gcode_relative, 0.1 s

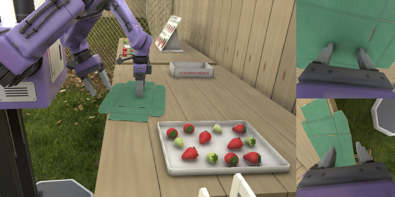R 280 -15 56, 42 -9 -90, -88 19 -43, 58. L 442 76 14, 1 0 -100, 21 98 0, 70. Camera 341 -865 364, 13 92 -38, 99 -13 3

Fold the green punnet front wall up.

T1 G91 G1 X6.8 Y-0.7 Z-12.7 A0.1 B0.2 C0.0 S58.0
T2 G91 G1 X0.0 Y0.0 Z0.0 A0.0 B0.0 C0.0 S69.9
